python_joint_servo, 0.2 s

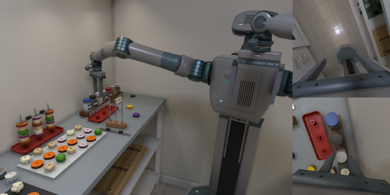R joints 117 46 99 68 -119 -72 -102, 248 -892 108, 0 0 -100, -10 -100 0, 51. L joints 116 29 -71 129 -52 99 -73, 349 94 329, 0 0 -100, 0 -100 0, 128. Torso joints 704. Base. Camera 1161 207 563, -76 -56 -32, -60 80 2
right.servo_j([2.036, 0.808, 1.725, 1.179, -2.071, -1.264, -1.787])
right.gripper.move(0.051)
left.servo_j([2.021, 0.505, -1.231, 2.247, -0.908, 1.721, -1.277])
left.gripper.move(0.128)
torso.move(0.704)
base.move(0.000, 0.000, 0.000)

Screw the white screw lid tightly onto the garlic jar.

right.servo_j([2.044, 0.809, 1.729, 1.177, -2.083, -1.257, -1.847])
